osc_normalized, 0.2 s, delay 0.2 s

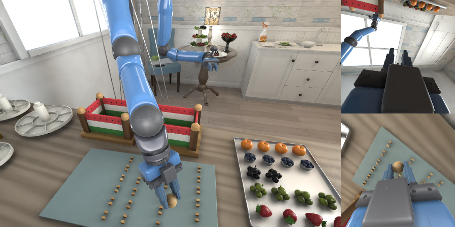R 636 -617 105, 36 -13 -92, -35 -94 0, 30. L 453 130 201, 54 -84 0, 84 54 0, 24. Base. Camera 768 -806 539, -46 68 -57, 83 55 -1

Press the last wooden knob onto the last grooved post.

[-0.088, 0.092, 0.031, 0.000, 0.000, 0.000, 1.00, 0.000, 0.000, 0.000, 0.000, 0.000, 0.000, 0.49, 0.000, 0.000, 0.000]
